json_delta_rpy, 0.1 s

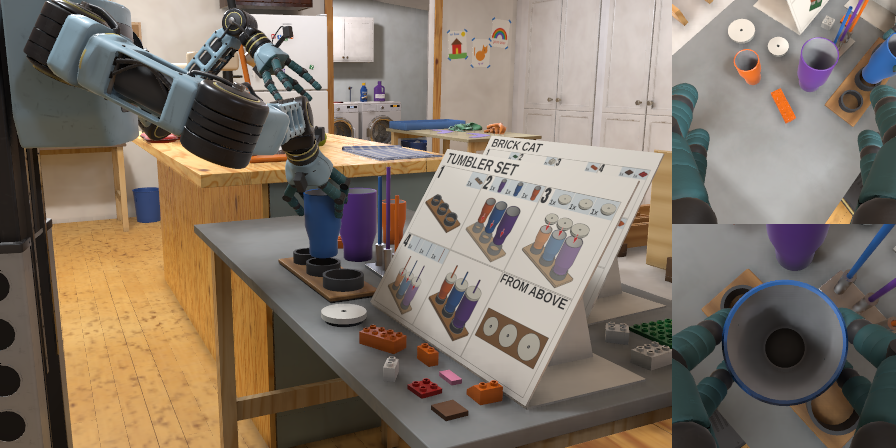R 461 20 150, 31 54 -78, 87 -50 0, 60, tips 19 -37 131, 19 39 131, -19 39 131, -19 -38 131. L 456 334 359, 56 -43 -71, -61 -80 0, 112, tips 19 66 131, 19 -66 131, -19 -66 131, -19 66 131. Base. Camera 272 -1247 386, 16 96 -21, 99 -17 -1

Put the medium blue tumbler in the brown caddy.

{"right": {"position": {"x": 0.1, "y": 0.6, "z": -5.2}, "rotation": {"roll": -0.5, "pitch": 0.3, "yaw": 0.0}, "grip": 0.40}}
